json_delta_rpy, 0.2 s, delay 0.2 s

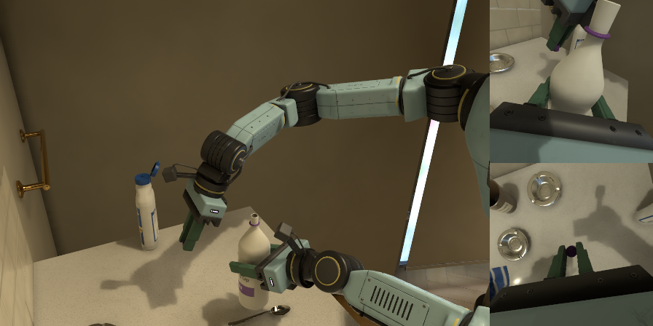R 574 -355 1074, 41 -3 -91, -5 -100 1, 19. L 476 -270 1058, 39 -85 -34, -91 -42 2, 62. Camera 760 305 1588, -39 -81 -44, -90 44 0

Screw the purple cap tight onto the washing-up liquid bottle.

{"right": {"position": {"x": -18.8, "y": 18.0, "z": 37.6}, "rotation": {"roll": 0.1, "pitch": 0.0, "yaw": 4.9}, "grip": 0.00}, "left": {"grip": 0.48}}
